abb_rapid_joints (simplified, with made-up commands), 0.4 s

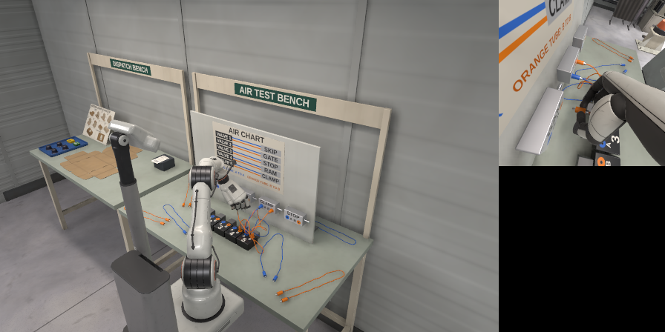R joints -39 40 76 -57 90 130, 651 311 977, 35 14 -92, -14 -97 -20, 1, tips 25 50 154, 26 79 157, 9 65 88, -15 62 78, -31 60 71. Torso joints 547. Base. Camera -537 -763 2063, 67 57 -46, 64 -77 -2
MoveAbsJ [-39.2,39.6,76.5,-56.9,89.7,129.9], v10, fine, tool0;
g_MoveTo 1.1;
Set_thumb [24.6,49.7,154.1];
Set_index [25.9,79.4,156.6];
Set_middle [9.3,64.6,88.2];
Set_ring [-14.8,61.8,78.5];
Set_little [-31.5,60.0,71.2];
Set_torso [547.5];
Set_base [0.0,0.0,0.0];

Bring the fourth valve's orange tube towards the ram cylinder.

MoveAbsJ [-37.9,42.6,71.5,-57.5,90.8,127.5], v80, fine, tool0;
g_MoveTo 0.0;
Set_thumb [27.3,61.7,149.1];
Set_index [27.5,68.9,151.7];
Set_middle [9.3,64.6,88.3];
Set_ring [-14.8,61.8,79.5];
Set_little [-31.5,59.0,72.2];
Set_base [0.1,0.0,0.0];
